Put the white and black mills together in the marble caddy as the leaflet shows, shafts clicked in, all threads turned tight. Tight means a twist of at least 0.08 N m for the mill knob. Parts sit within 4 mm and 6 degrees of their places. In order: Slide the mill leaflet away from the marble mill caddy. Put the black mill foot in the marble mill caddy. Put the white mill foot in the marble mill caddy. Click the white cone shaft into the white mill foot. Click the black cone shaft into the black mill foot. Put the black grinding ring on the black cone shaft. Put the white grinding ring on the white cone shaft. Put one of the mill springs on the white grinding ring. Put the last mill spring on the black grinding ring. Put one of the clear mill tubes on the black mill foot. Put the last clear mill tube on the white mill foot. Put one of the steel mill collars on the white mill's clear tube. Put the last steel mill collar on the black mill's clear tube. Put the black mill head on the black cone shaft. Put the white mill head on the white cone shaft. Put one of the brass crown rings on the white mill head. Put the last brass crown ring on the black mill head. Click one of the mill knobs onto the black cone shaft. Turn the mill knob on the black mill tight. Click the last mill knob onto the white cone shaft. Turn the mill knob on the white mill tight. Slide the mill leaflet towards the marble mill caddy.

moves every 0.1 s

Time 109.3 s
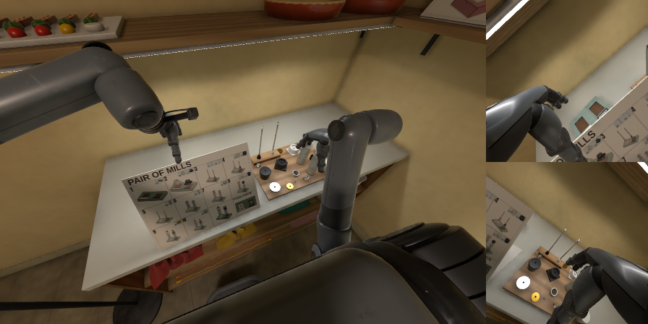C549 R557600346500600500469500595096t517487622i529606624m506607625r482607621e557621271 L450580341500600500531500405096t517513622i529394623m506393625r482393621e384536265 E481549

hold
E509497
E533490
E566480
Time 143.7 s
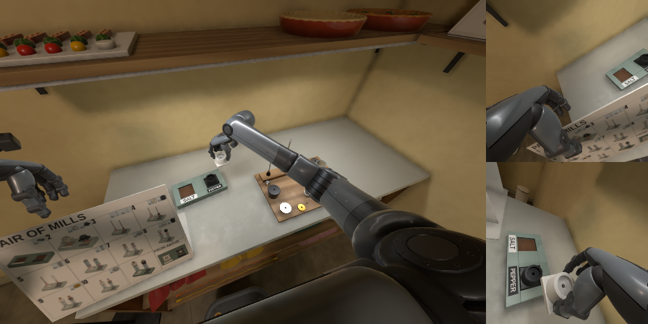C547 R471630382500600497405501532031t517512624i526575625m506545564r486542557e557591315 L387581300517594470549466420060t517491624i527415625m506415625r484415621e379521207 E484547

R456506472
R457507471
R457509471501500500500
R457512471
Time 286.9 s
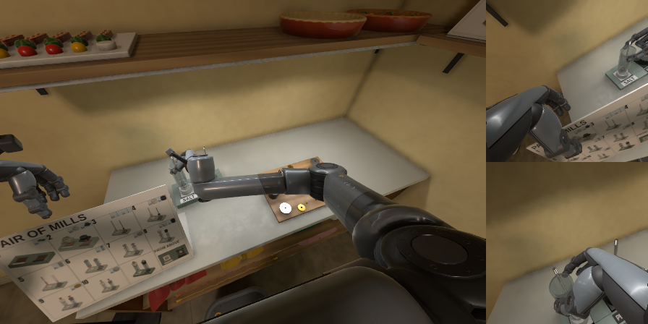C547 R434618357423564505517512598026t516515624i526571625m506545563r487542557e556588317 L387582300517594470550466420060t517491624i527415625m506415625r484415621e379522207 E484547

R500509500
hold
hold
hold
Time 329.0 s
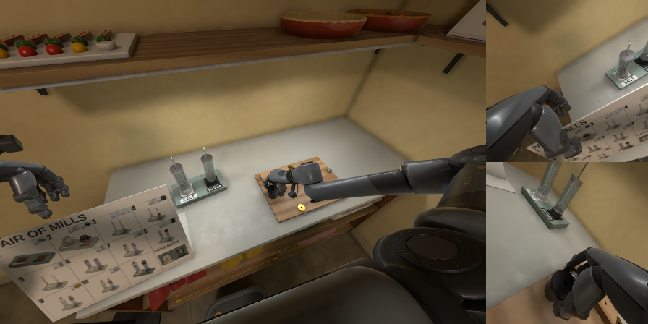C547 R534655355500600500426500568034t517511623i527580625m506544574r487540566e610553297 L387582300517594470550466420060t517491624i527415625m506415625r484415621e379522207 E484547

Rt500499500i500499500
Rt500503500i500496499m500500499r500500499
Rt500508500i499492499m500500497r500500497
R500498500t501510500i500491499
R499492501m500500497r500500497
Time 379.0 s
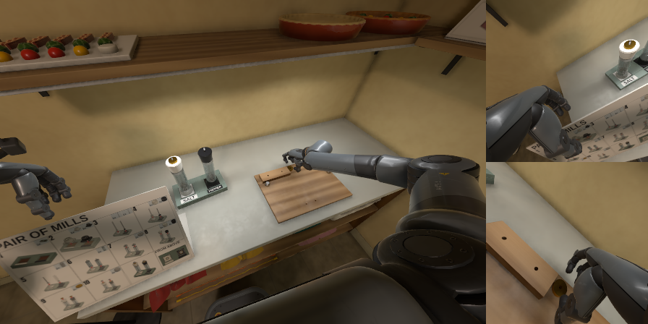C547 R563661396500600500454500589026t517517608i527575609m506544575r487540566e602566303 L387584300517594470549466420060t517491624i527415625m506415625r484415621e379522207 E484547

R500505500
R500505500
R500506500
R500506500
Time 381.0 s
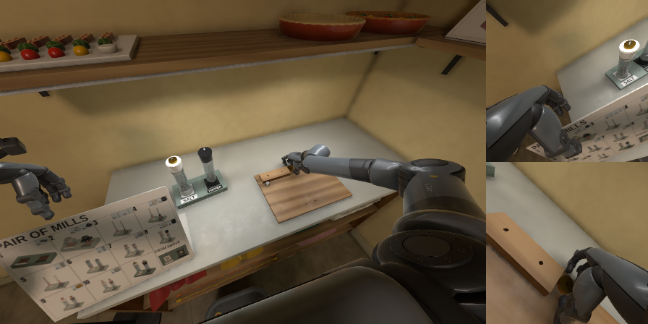C547 R563666396500600500454500589026t518517608i527575609m506544575r487540566e600570304 L387584300517594470549466420060t517491624i527415625m506415625r484415621e379522207 E484547

Rt500505500i500495500
R500501499
Rt500503500i500495500
R500502500i500495500
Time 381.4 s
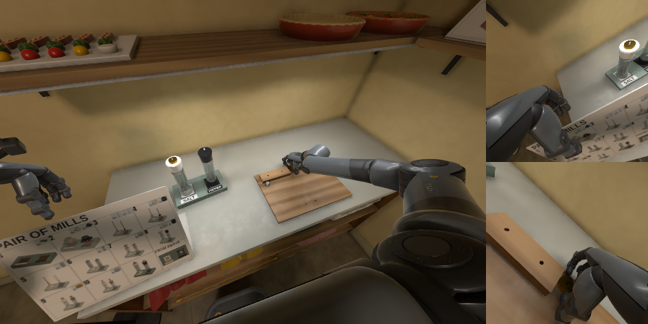C547 R563667396500600500454500589018t518522607i526569609m506544575r487540566e600570304 L387584300517594470549466420060t517491624i527415625m506415625r484415621e379522207 E484547

Rt500502500i500495500
Rt500503500i500495500
Rt500499500i500499500
R501501500t500502499i500499499m500500499r500500499
Ri500498499m500500497r500500497
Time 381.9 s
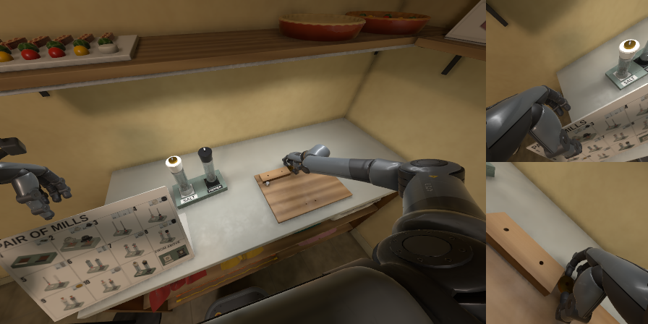C547 R563667396500600500454500589016t518522607i526566609m506544575r487540566e600570304 L387584300517594470549466420060t517491624i527415625m506415625r484415621e379522207 E484547

Rt500504500i500497499
R500501500i500496499m500500497r500500497
Rm500500497r500500497
Rm500500497r500500497
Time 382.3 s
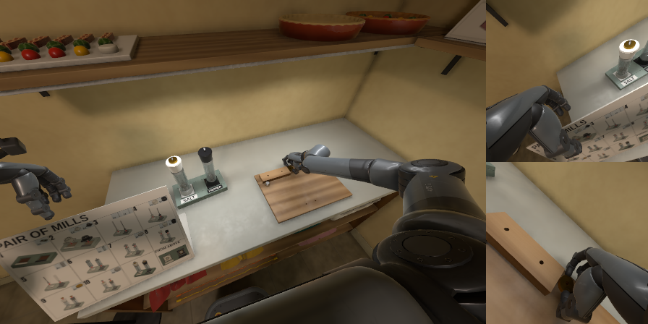C547 R563667396500600500454500589015t518524607i526566609m506544570r487540562e600570304 L387584300517594470549466420060t517491624i527415625m506415625r484415621e379522207 E484547

hold
R500501500m500500497r500501498
R500498500
R500495501
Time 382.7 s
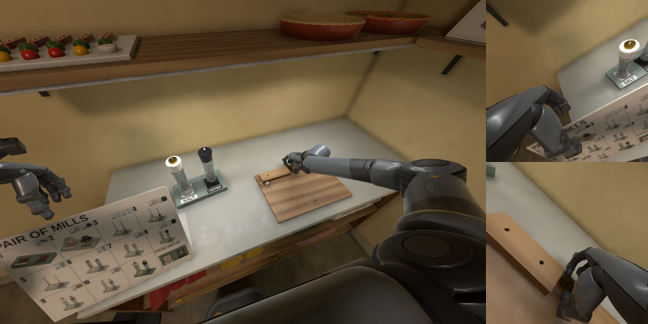C547 R563666395500600500454500589014t517524608i526567609m506544567r487541560e601569304 L387584300517594470549466420060t517491624i527415625m506415625r484415621e379522207 E484547

R500492501m500501498r500501498
R498490500
R493486499
R487482499500499500500
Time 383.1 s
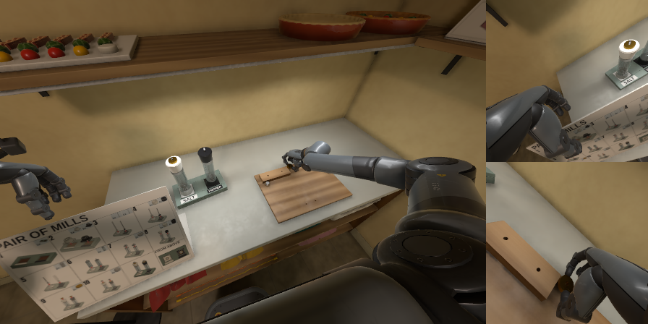C547 R561661396500600500454500589015t517524608i526566609m506545565r487542558e602567303 L387584300517594470550466420060t517491624i527415625m506415625r484415621e379522207 E484547

R476478499500498500500
R466475498500497500500t500503499i500496499
R461473496499497500500t500503499i500497500
R460475496499497500500t500502501i500499502m500499510r500498509
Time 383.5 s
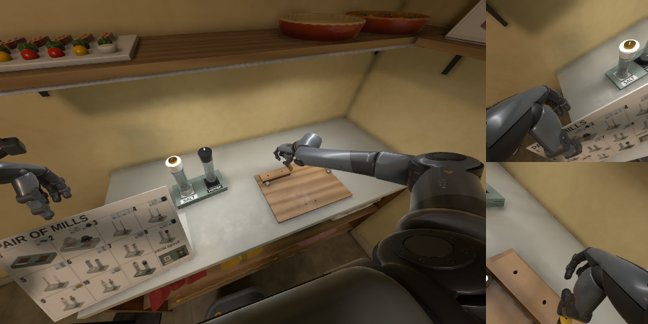C547 R547650394500600500451500587008t518528607i525560608m506545565r487542558e602565304 L387584300517594470550466420060t517491624i527415625m506415625r484415621e379522207 E484547

R475485498t500504501i500497502
R493496499t500504501i500496501
Rt500504500i500495500
R501500500t500504500i500495500
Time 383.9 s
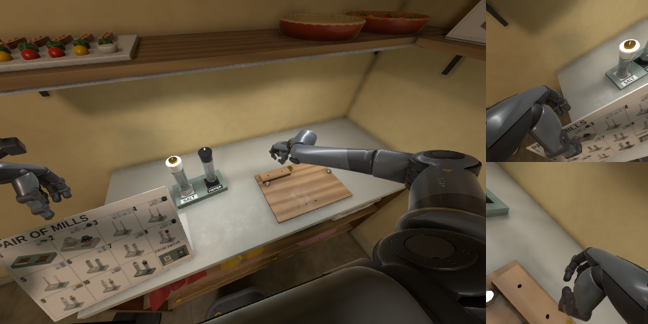C547 R543648394500600500450500586002t518532608i525556609m506544575r487540566e601564305 L387584300517594470549466420060t517491624i527415625m506415625r484415621e379522207 E484547

Rt500504500i500495500
Rt500504500i500495500
Rt500500499i501503500
R504498501500501500500t500494500i501512500
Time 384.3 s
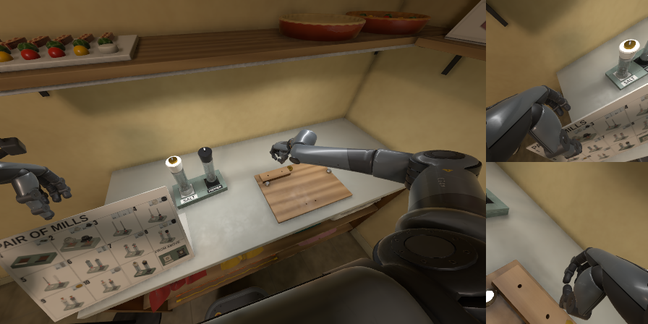C547 R543647394500600500450500586000t518535607i525554609m506544575r487540567e602564305 L388584300517594470549466420060t517491624i527415625m506415625r484415621e379522207 E484547

R511496502t500488501i502517500
R522501503500501500500t500484500i502518500
R533510503500502500500
R537516503500502500500i501507500
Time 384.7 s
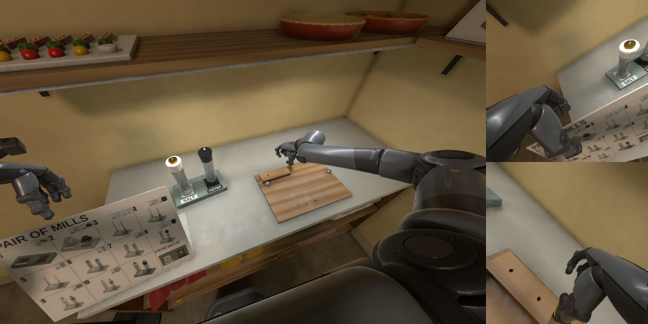C547 R554650395500600500452500588024t518519608i526574609m506544575r487540567e603563304 L387584300517594470549466420060t517491624i527415625m506415625r484415621e379522207 E484547

R536516504500502500500t500497500
R526514503500502500500
R514513502500502500500
R506508501
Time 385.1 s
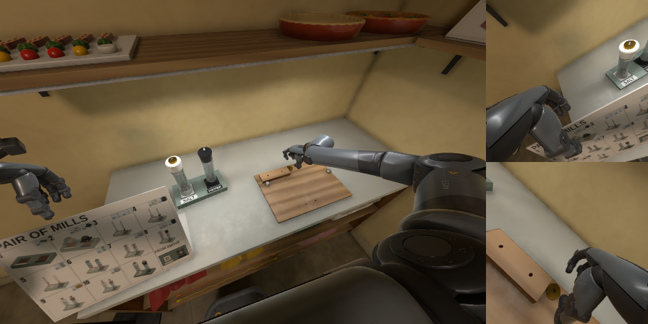C547 R563656397500600500454500589026t517517608i527576609m506544575r487540567e603564303 L387584300517594470550466420060t517491624i527415625m506415625r484415621e379522207 E484547

hold
R500500500
hold
hold
R500502499
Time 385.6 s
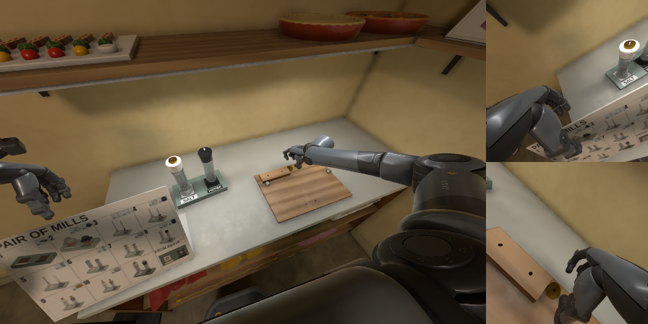C547 R564656397500600500454500589026t517517608i527576609m506544575r487540567e603564303 L387584300517594470550466420060t517491624i527415625m506415625r484415621e379522207 E484547

R499504499
R499505499
R500505499
R500506499
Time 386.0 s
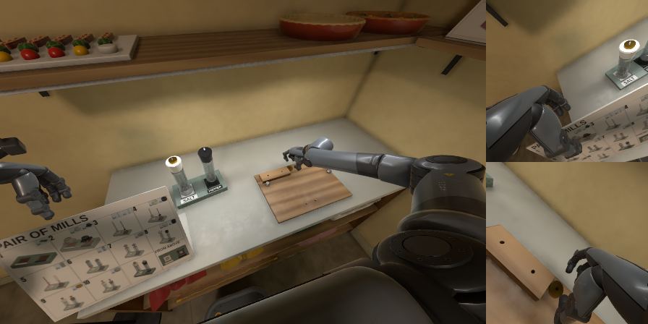C547 R563658396500600500454500589026t517517608i527576609m506544575r487540567e603566303 L387584300517594470549466420060t517491624i527415625m506415625r484415621e379522207 E484547

R499506499
R499505499
R500505499501500500500
R500505499
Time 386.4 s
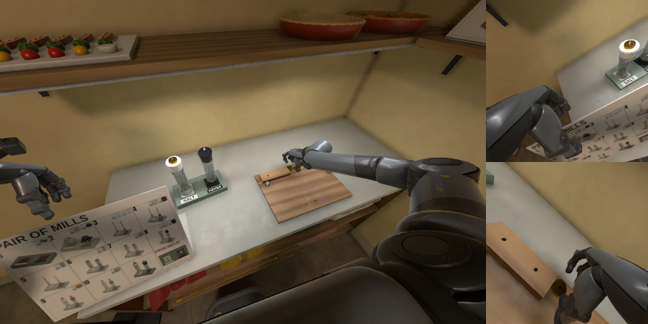C547 R563661396500600500454500589026t518517608i527576609m506544575r487540567e603567303 L387584300517594470549466420060t517491624i527415625m506415625r484415621e379522207 E484547

R500506500
R500505501
R500506500
R500506500
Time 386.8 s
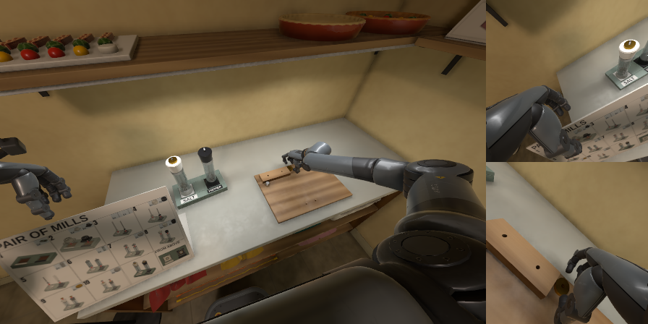C547 R563663396500600500454500589026t518517608i527576609m506544575r487540567e602569303 L387584300517594470549466420060t517491624i527415625m506415625r484415621e379522207 E484547

R501505500
R500505500
R500504499
R500503500
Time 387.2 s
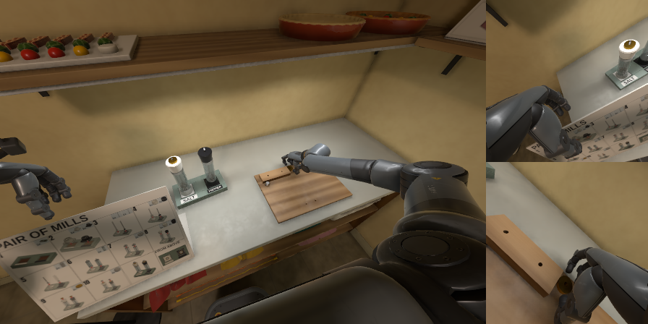C547 R563665396500600500454500589026t518517608i527576609m506544575r487540567e601570303 L387584300517594470550466420060t517491624i527415625m506415625r484415621e379522207 E484547

R500502500
R500502500
R500502500
R500502500
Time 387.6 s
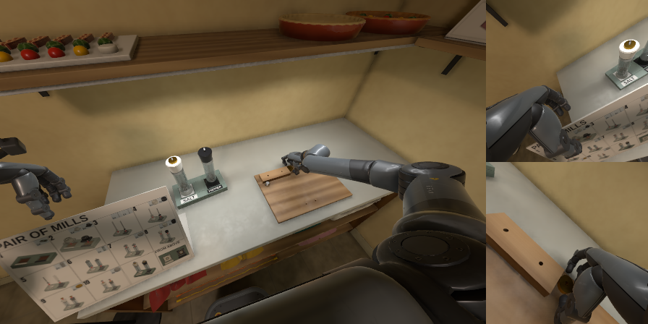C547 R563666396500600501454499589026t518517608i527576609m506544575r487540567e601571303 L387584300517594470550466420060t517491624i527415625m506415625r484415621e379522207 E484547

R500502500
R500500500
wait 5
Rt500503500i500497500
Rt500505500i500495500
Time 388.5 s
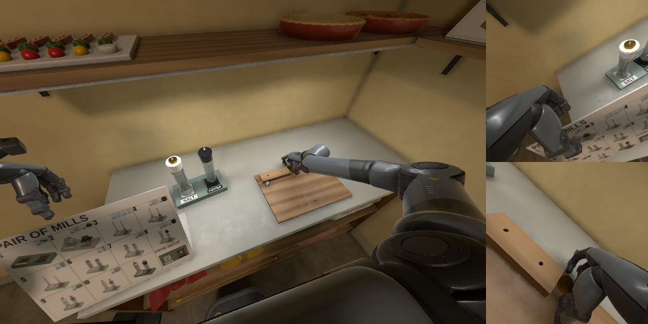C547 R563666396500600501454499589026t518518608i527575609m506544575r487540567e601571303 L387584300517594470549466420060t517491624i527415625m506415625r484415621e379522207 E484547

Ri500495500
Rt500503500i500495500
Rt500502500i500495500
Rt500502500i500495500
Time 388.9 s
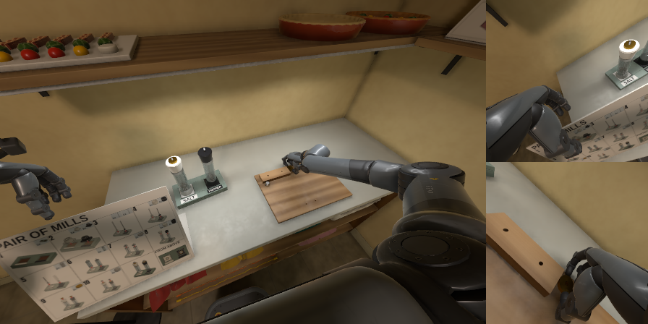C547 R563666396500600501454500589017t518522608i526568609m506544575r487540567e600571303 L387584300517594470550466420060t517491624i527415625m506415625r484415621e379522207 E484547

Rt500502500i500495500
Ri500499500
Rt500501499i500498499m500500499
R500501500t500503499i500497498m500500497r500500497
Rt500502499
R500501500t500503499i500495498m500500497r500500497
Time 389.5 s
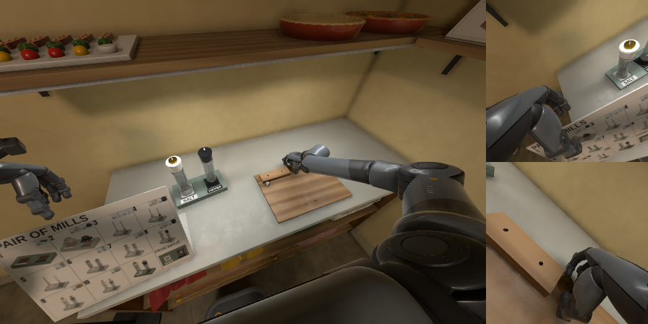C547 R563667396500600501454500589014t517524607i526566609m506544573r487540564e600571303 L387584300517594470549466420060t517491624i527415625m506415625r484415621e379522207 E484547

R500502500m500500497r500500497
Rm500500497r500500497
Rm500500497r500500497
hold
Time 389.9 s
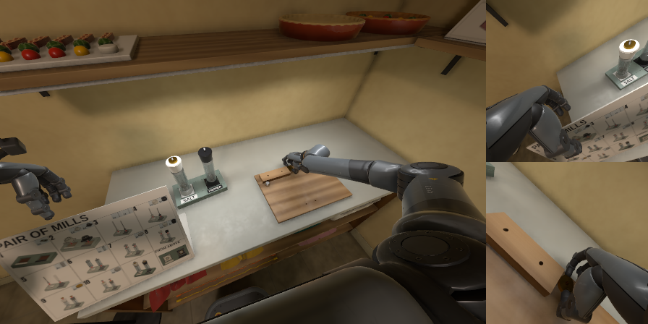C547 R563667396500600501454499589014t517525607i526566609m506544569r487540561e600571304 L387584300517594470549466420060t517491624i527415625m506415625r484415621e379522207 E484547

Rm500500497r500501498
hold
hold
R500499500m500500499r500501499
R500495500
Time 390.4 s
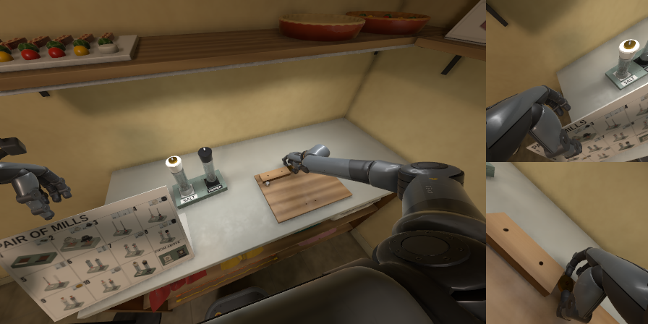C547 R563666396500600501454500589014t517525607i526566609m506544566r487541559e600571303 L387584300517594470549466420060t517491624i527415625m506415625r484415621e379522207 E484547

R500493500
R501492500
R500491499
R499491500
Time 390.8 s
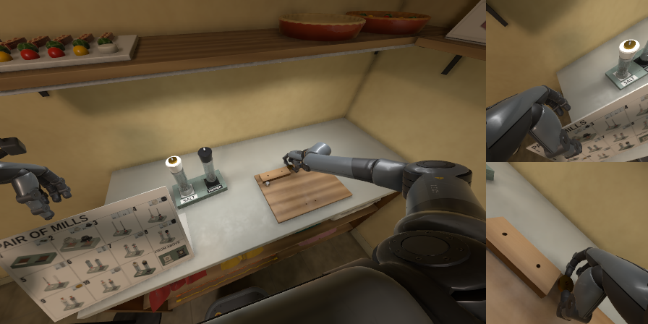C547 R563663396500600501454499589014t517525608i526566609m506544565r487542558e602569303 L387584300517594470550466420060t517491624i527415625m506415625r484415621e379522207 E484547

R500492500
R500492500
R496490500
R490486499
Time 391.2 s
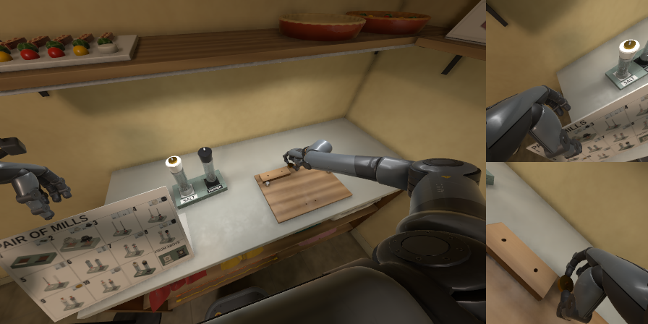C547 R562659396500600501454500589014t517525608i526566609m506544565r487542558e603567302 L387584300517594470550466420060t517491624i527415625m506415625r484415621e379522207 E484547

R480482498499498500500
R470480497499497500500
R461478496500496501500
R456477495500496501500
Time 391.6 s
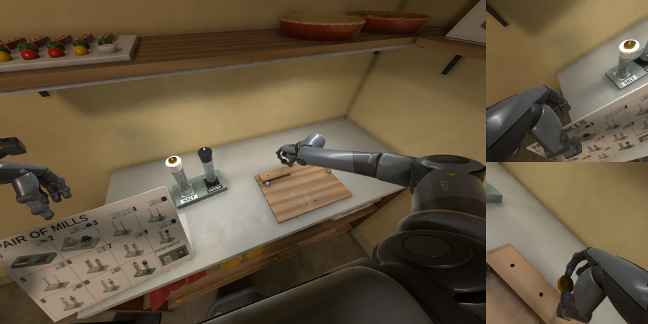C547 R550651395500600500451500587014t517525608i526566609m506544565r487542558e603565303 L387584300517594470550466420060t517491624i527415625m506415625r484415621e379522207 E484547

R454476495500496500500
R454477494500496500500
R454477493499496500500e490497511
R454477492499497500500e489498511
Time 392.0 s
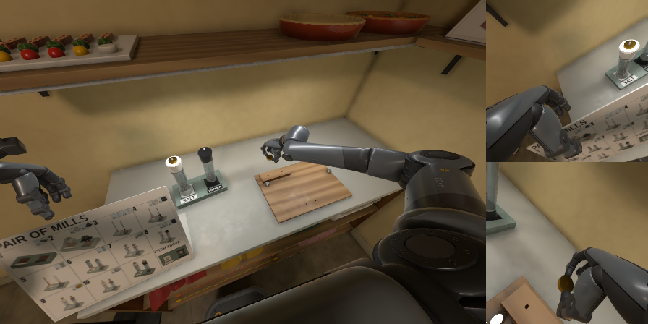C547 R530640392500600500446500584014t517525608i526566609m506544565r487542558e599565307 L387584300517594470550466420060t517491624i527415625m506415625r484415621e379522207 E484547

R455477492500497500500e488499511
R455477491
R455476490500498500500
R455476490500498500500
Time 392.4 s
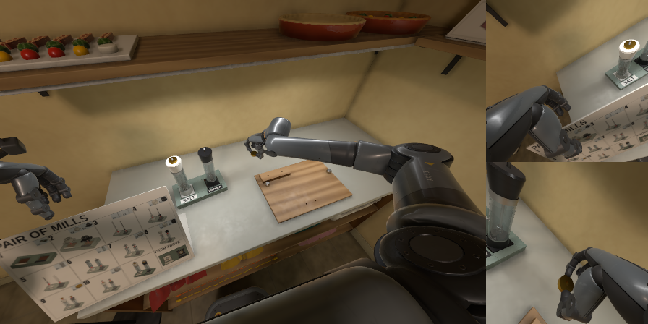C547 R510630388500600500443500582014t517525608i526566609m506544565r487542558e593565312 L387584300517594470550466420060t517491624i527415625m506415625r484415621e379522207 E484547

R455475490500498500500
R455475489500498501500
R456475489500498500500e476497515
R458475490500498500500e475494515
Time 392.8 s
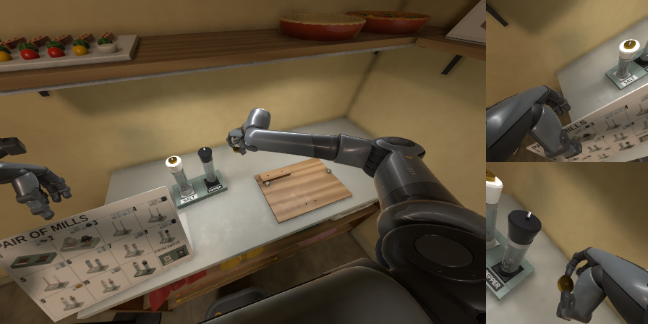C547 R490619383500600500440500580014t517525608i526566609m506544565r487542558e583565318 L387584300517594470550466420060t517491624i527415625m506415625r484415621e379522207 E484547

R458473489
R459472489
R463474489
R469478490
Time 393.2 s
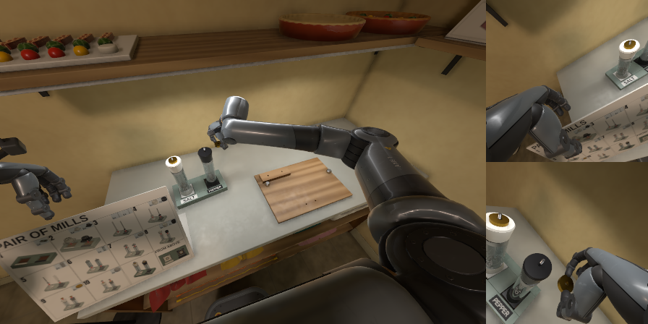C547 R473608379500600500440500580014t517525608i526566609m506544565r487542558e572563324 L387584300517594470550466420060t517491624i527415625m506415625r484415621e379522207 E484547

R478485491
R486492493
R494497496
hold
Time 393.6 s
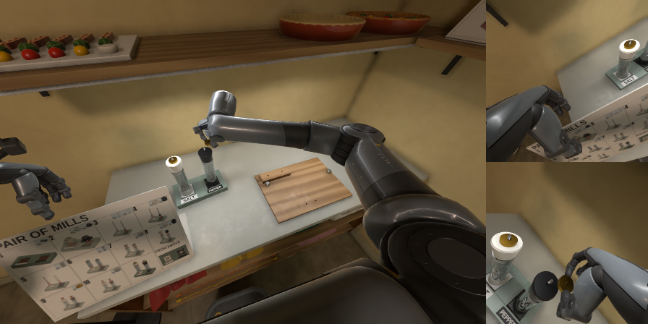C547 R466604376500600500440500580014t517525608i526566609m506544565r487542558e566562326 L388584300517594470549466420060t517491624i527415625m506415625r484415621e379522207 E484547

hold
hold
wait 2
R498500498
R497501497
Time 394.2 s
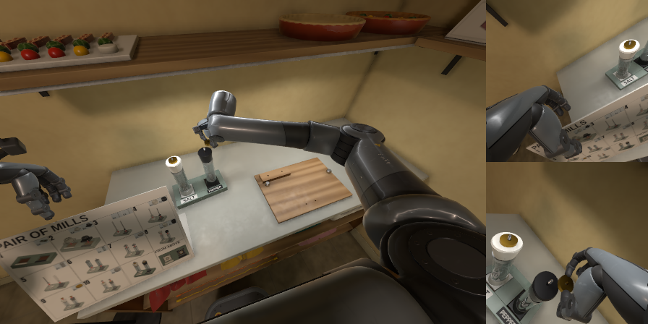C547 R465604376500600500440500580014t517525608i526566609m506544565r487542558e566562326 L387584300517594470549466420060t517491624i527415625m506415625r484415621e379522207 E484547

R496501496
R496501496
R496501496
R496501496
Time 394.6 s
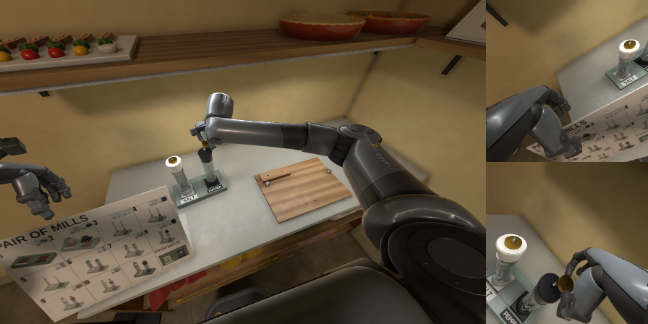C547 R464604374500600500440500580014t517525608i526566609m506544565r487542558e565563326 L387584300517594470550466420060t517491624i527415625m506415625r484415621e379522207 E484547

R496501496
R496501496
R496500496
R497501496
